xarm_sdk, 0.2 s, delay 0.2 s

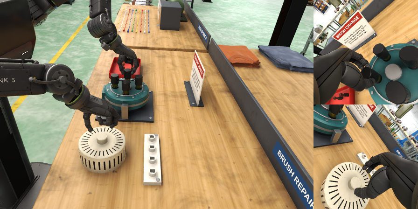R 506 -173 999, 0 0 -100, 82 58 0, 46, tips 12 10 104, 20 68 105, 6 69 105, -9 33 56, -18 32 50. L 488 156 1014, -2 0 -100, -90 -44 1, 22, tips 14 -21 104, 20 -56 105, 5 -56 104, -8 -34 51, -17 -34 46. Base. Camera 731 -655 1435, -12 82 -56, 98 19 7
right.set_servo_cartesian([506.2, -173.3, 998.7, -179.9, -0.3, 125.3])
right.set_gripper_position(480)
right.move_thumb(12.3, 10.4, 104.3)
right.move_index(20.3, 68.1, 105.3)
right.move_middle(5.7, 68.9, 104.7)
right.move_ring(-8.5, 33.4, 55.6)
right.move_little(-18.2, 32.4, 49.5)
left.set_servo_cartesian([487.6, 156.1, 1013.9, 179.1, 0.5, -63.7])
left.set_gripper_position(236)
left.move_thumb(13.9, -21.0, 104.2)
left.move_index(20.2, -55.5, 104.8)
left.move_middle(4.9, -56.5, 104.5)
left.move_ring(-8.0, -34.2, 51.0)
left.move_little(-17.4, -33.9, 45.8)
base.move(0.0, 0.0, 0.0)

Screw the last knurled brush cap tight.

right.set_servo_cartesian([506.1, -172.3, 998.9, -179.8, -0.2, 125.3])
right.move_thumb(12.3, 10.3, 104.3)
right.move_index(20.3, 68.3, 105.3)
right.move_middle(5.7, 69.0, 104.7)
right.move_ring(-8.6, 33.3, 55.6)
right.move_little(-18.0, 32.4, 49.3)
left.set_servo_cartesian([487.0, 158.2, 1013.4, 179.5, 0.2, -123.1])
left.set_gripper_position(84)
left.move_thumb(11.6, -30.7, 102.2)
left.move_index(19.6, -50.7, 104.0)
left.move_middle(4.9, -52.8, 103.8)
left.move_ring(-7.9, -34.1, 48.4)
left.move_little(-17.4, -33.8, 43.8)
base.move(-0.1, 0.1, 0.0)
